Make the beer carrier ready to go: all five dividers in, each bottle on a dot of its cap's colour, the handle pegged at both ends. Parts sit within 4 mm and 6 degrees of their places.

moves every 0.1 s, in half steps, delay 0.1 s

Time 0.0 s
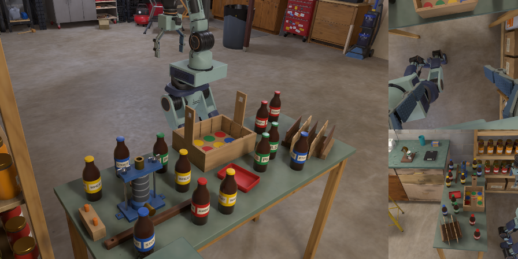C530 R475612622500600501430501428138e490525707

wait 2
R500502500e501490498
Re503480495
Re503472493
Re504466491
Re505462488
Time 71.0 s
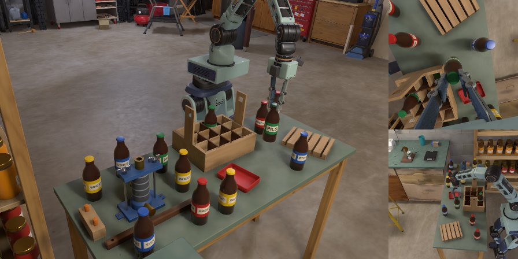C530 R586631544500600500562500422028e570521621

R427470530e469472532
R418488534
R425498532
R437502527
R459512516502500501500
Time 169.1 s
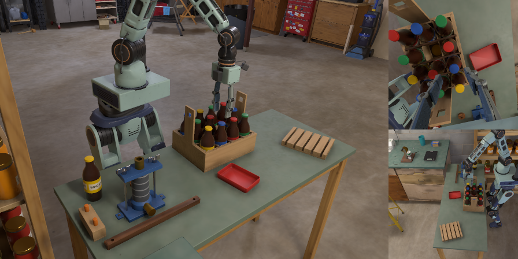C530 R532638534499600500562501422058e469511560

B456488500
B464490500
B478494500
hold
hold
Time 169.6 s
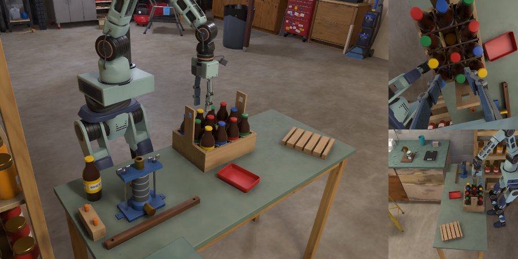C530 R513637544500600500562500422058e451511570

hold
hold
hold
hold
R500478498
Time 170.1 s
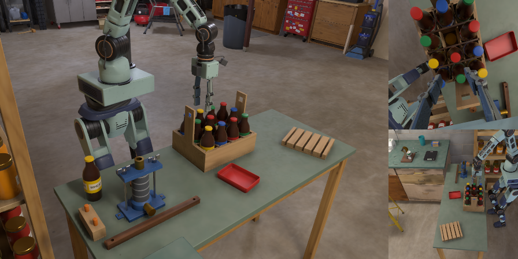C530 R514637544500600500562500422058e452511570

R495454497
R482442486
R466444471
R446460453
R428476441
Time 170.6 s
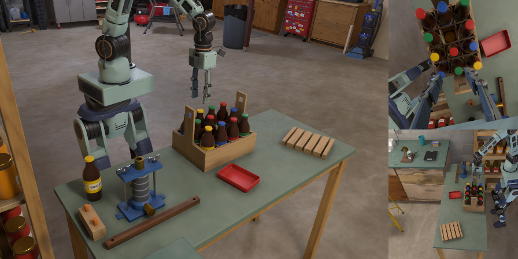C530 R510626541500600500562500422058e444508572

R421494435
R420506433
R418514431
R420516433
R420516433
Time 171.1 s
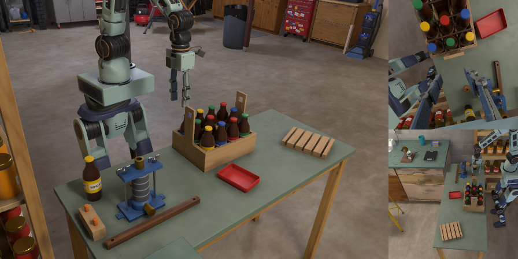C530 R489624523500600501562500422058e434506571

R421518435
R420520433
R420518433
R420518433
R418518433
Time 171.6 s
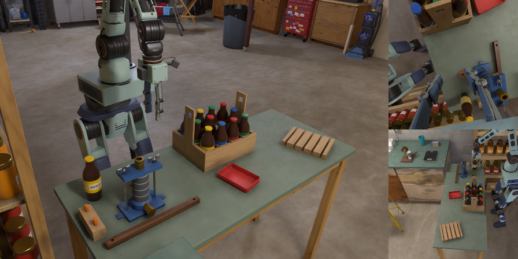C530 R467629505500600501562501422058e433507565

R420518433
R420518433
R421518435
R421518435
R418520433
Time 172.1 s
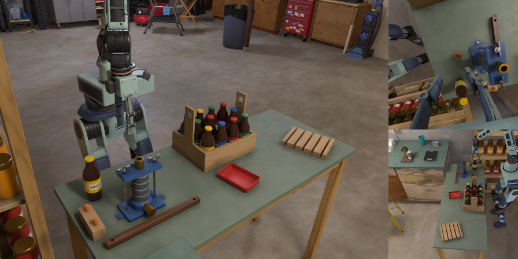C530 R446634486500600501562501422058e433510553

R421520435e498524447
R428520439
R436520447
R457524465
R477526481
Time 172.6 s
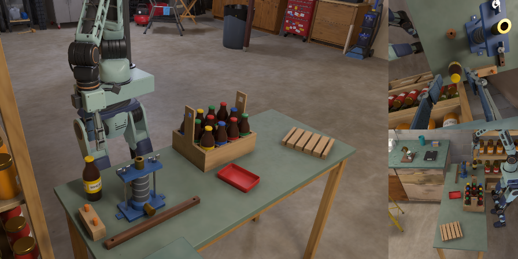C530 R425640469500600501562501422058e431517538

R492516492
hold
R500500500498500500500
hold
hold
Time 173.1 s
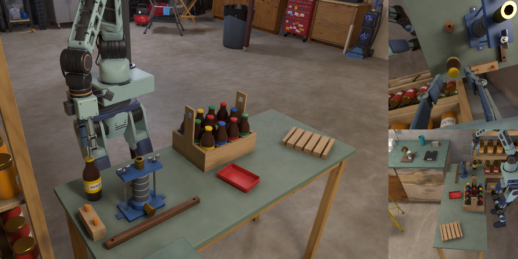C530 R422644467500600500562500422058e431519535

hold
hold
R498524499
R495548497
R495552497
R498542499
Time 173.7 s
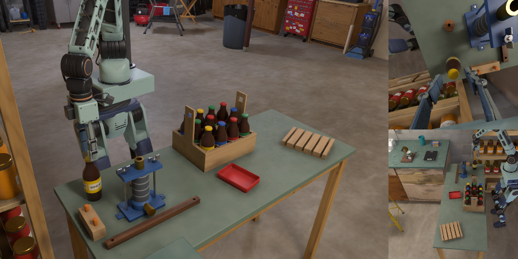C530 R422647466500600500562500422058e431521532

R500524502
hold
hold
hold
R500500500500500500460
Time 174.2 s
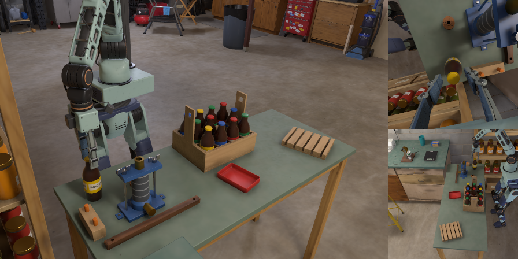C530 R421654466500600500562500422058e431523529

R500500500500500500460
R500500500500500500460
R500500500500500500460
R500500500500500500469
hold
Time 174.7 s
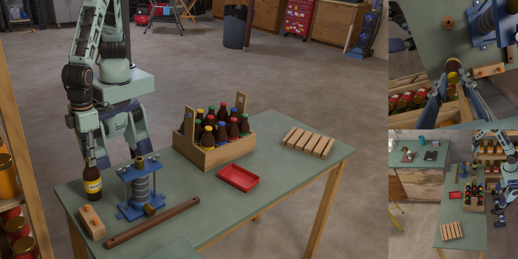C530 R421654466500600500562500422028e431523529

hold
hold
R500488500
R500466500
R502436500
R506406501498500500500
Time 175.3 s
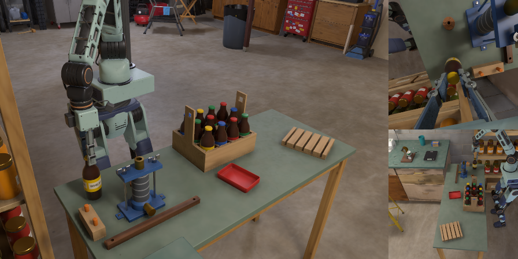C530 R421653466500600500562500422028e431522530

R517394502
R530396503
R545406506
R560410508
R572422516
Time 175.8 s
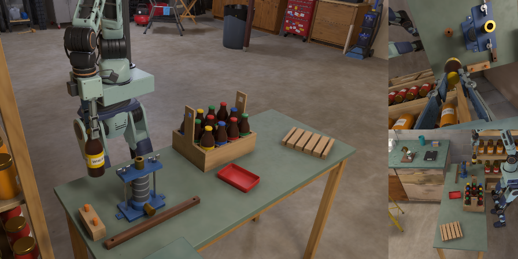C530 R428626467500600500562500422028e430513544

R583434521
R588446524
R593456529
R596466533
R598470539
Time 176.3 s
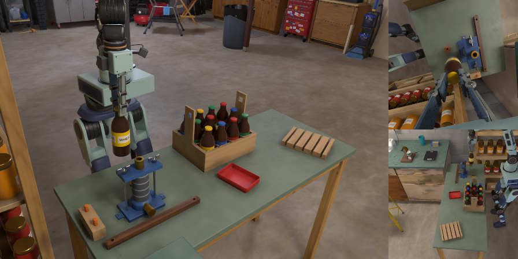C530 R450609473499600500562500422028e433510554

R595472543
R591472546
R592470550
R589472553e519498520
R588472557
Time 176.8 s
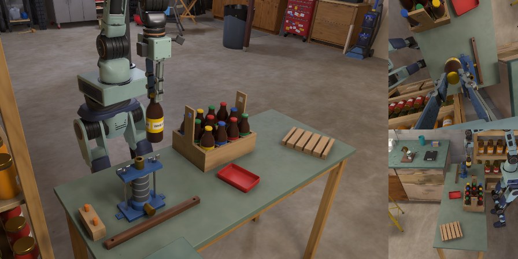C530 R476602485499600499562500422028e436509560

R586472560
R581472563
R578472568501500498500
R576472570
R573472573
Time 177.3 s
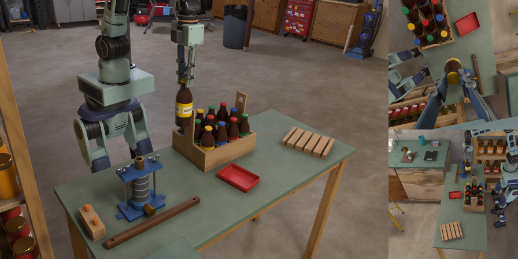C530 R499595502499600499562500422028e440508565

R571472576
R566472579
R565472581502500500500
R561474584
R557480585
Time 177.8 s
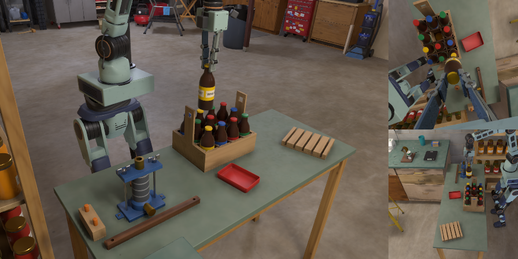C530 R517589521499600500562500422028e444509569

R552488590
R547504587
R542522581
R533542568
R523562554
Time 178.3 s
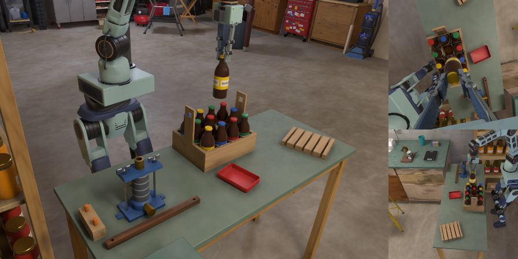C530 R531587545499600500562500422028e449510573

R516578539
R510590524
R505598511
R501598504e534516498
R498586500
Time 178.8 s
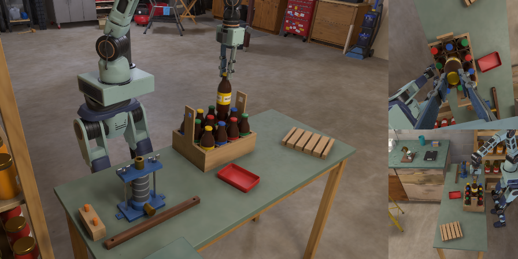C530 R537611557500600500562500422028e455512574

R498566500
R500538500
R498516500
hold
hold
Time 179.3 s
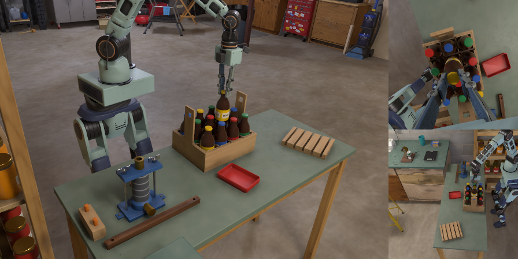C530 R537628557500600500562500422028e461515573

hold
hold
R501510498
R501524498
R500530498
R500530500
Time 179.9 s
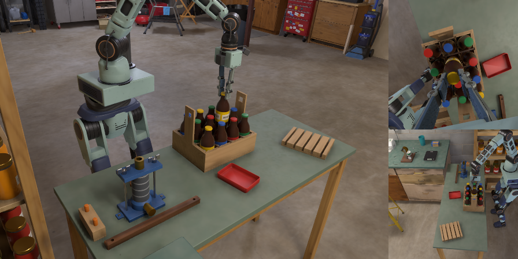C530 R537631556500600500562500422028e463516573

R500538500
R500552500
R500560500
R498560500
R498546500
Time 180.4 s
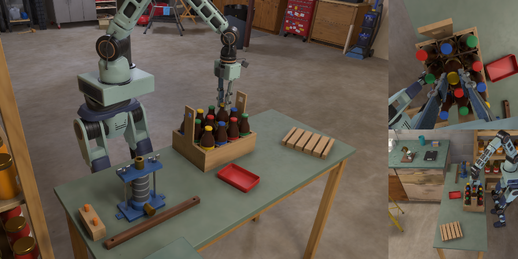C530 R537644556500600500562500422028e469520571

R500530500
R500514500
hold
hold
R498502500500500500530
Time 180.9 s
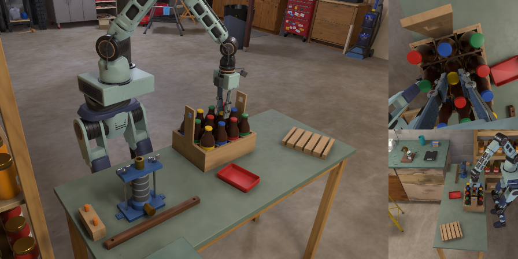C530 R537652556500600500562500422028e473523570

hold
hold
hold
hold
hold
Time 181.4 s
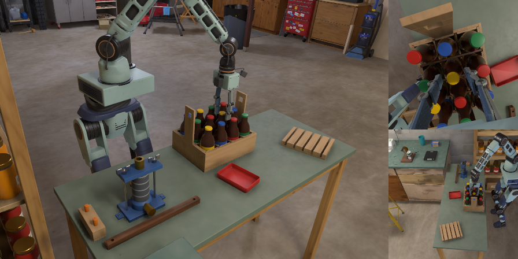C530 R537652556500600500562500422058e473523570

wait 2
R500478500500500500488
R499454494
R494440477
R488442458
R482454432
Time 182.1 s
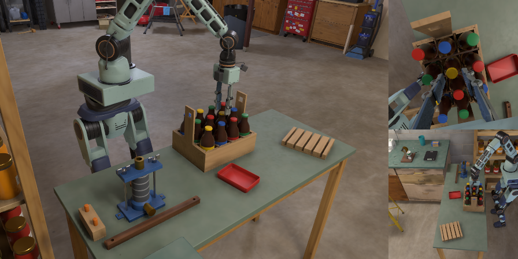C530 R536644554500600500562500422046e469520570

R475470413
R471486402
R470496398498500500500
R470504400
R468510401e500510465
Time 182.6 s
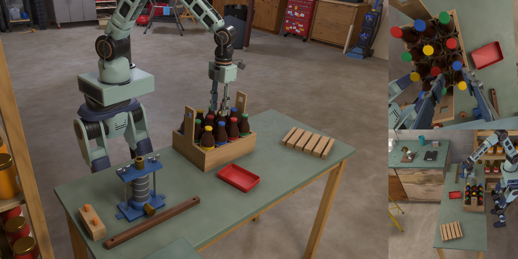C530 R530637531500600500562500422046e463518562

R466512399e501514463
R468512401e500516459
R466512399
R465512404
R463512404
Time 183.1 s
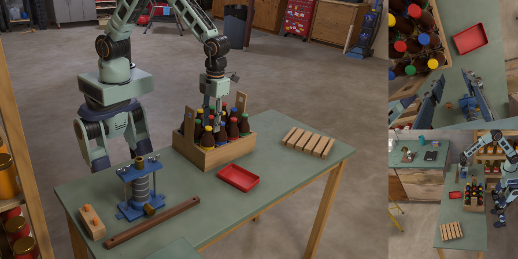C530 R522639506500600500562500422046e463523550

R463510404
R463510404
R461512404
R459512407
R455512406
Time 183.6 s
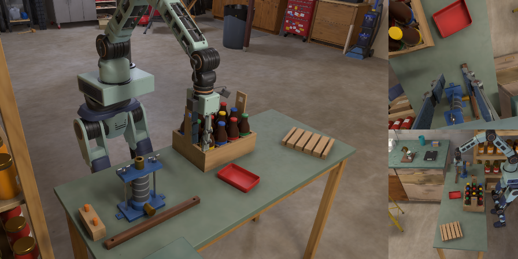C530 R510643477500600500562500422046e461530536

R452518409
R449526414
R448538420
R447550430
R448564447
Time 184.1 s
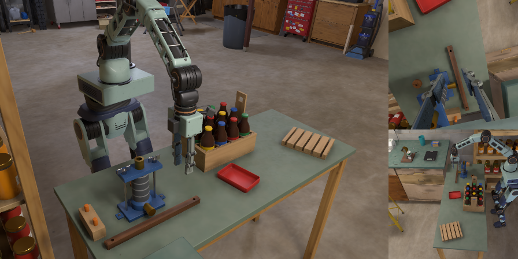C530 R499648455500600500562501422046e457541521

R454576462
R465586475e499544471
R474590488
R486580495
R494558499
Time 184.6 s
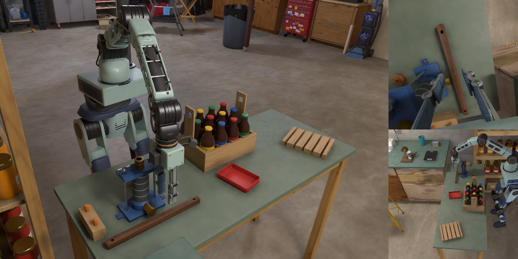C530 R487668443500600500562501422046e455554511

R498532500
hold
hold
hold
R498526500
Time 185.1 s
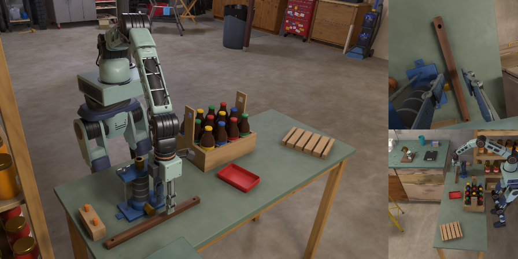C530 R485679443500600500562500422046e456559509

R496552499
R498558499
R500544498500500498500
R500524500
hold
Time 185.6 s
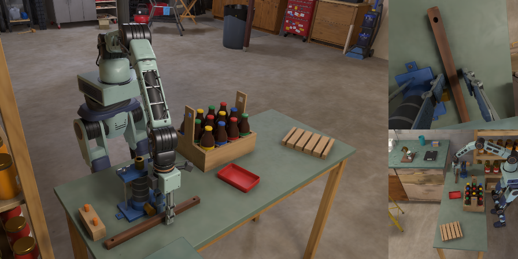C530 R485689443500600500563500422046e456566506

hold
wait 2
R500500500500500500460
R500500500500500500460
R500500500500500500460
R500500500500500500466
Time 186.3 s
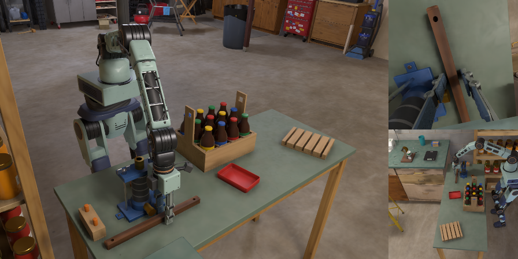C530 R485690443500600500562500422039e456566506

hold
hold
R500496502
R502476501
R506450501
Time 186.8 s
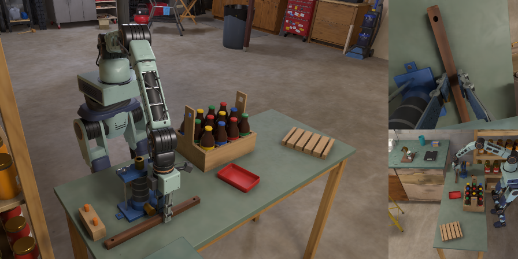C530 R485690443500600500562500422021e456566506

R517426504
R529412510
R542408521
R553414533502500500500
R559422548
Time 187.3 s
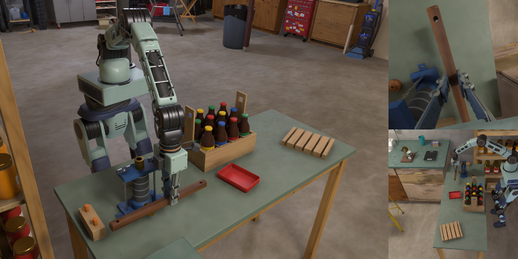C530 R491671445500600500562499422021e457554512

R557432558503500497500e521452544
R555438569
R553444576503500497500
R550448581
R548450583503500497500
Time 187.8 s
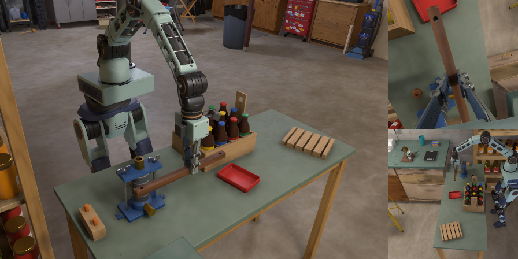C530 R506652462503600501562499422021e461540525

R546452588
R544452588503500497500
R542452589505500497500
R539454587
R537452588503498497500
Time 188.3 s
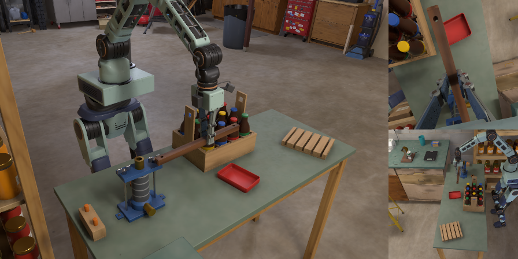C530 R518639486506600504562499422021e461527539

R536452590503498497500
R534452591503500497500
R534452593505500497500
R534452593505500497500
R534452591503500497500
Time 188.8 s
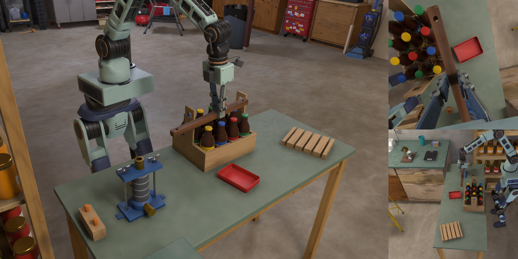C530 R528626511509599506562500422021e457518553

R532452591503500497500
R530454592503500497500
R530456594503500497500
R531464595503500497500
R531478595
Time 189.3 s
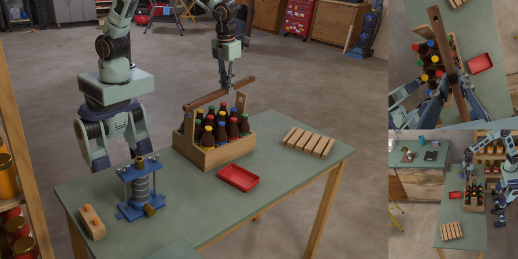C530 R537613536512599509562500421021e453513564

R528496590501500498500
R525518578503500497500
R519542563
R512564542
R508576527
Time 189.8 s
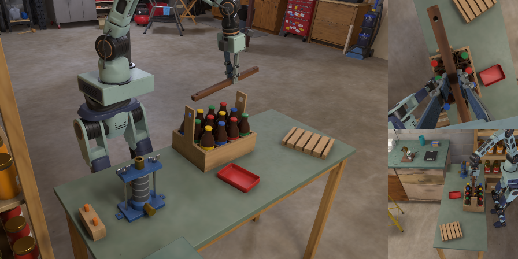C530 R544615559513599510562500421021e455512570

R503568514e529514499
R501550504e521512501
R500526500
hold
hold
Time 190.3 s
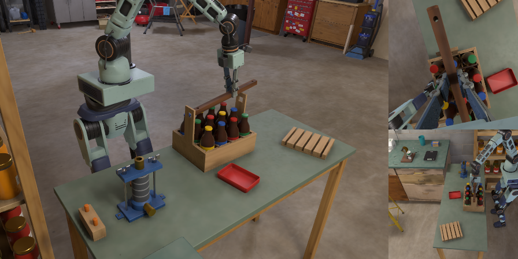C530 R545630563514598511562500421021e461516569

hold
R493506496499500502500
R487510491
R485510489499500502500
R483504488
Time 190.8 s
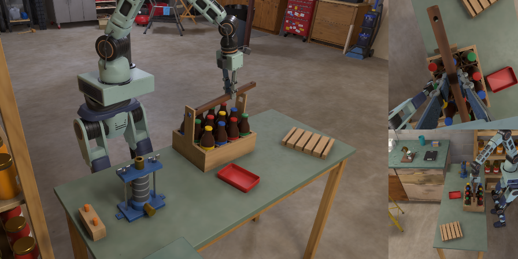C530 R543632561513599510562500421021e461516569

R480504484
R475504479
R467506473
R459506465
R452508464
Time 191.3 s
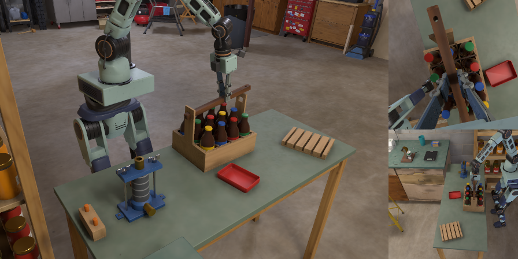C530 R536633556512599510562500421021e458514568

R455510466
R465510473497500503500
R477510483496500507500
R492514494492500510500
R500520500489500515500
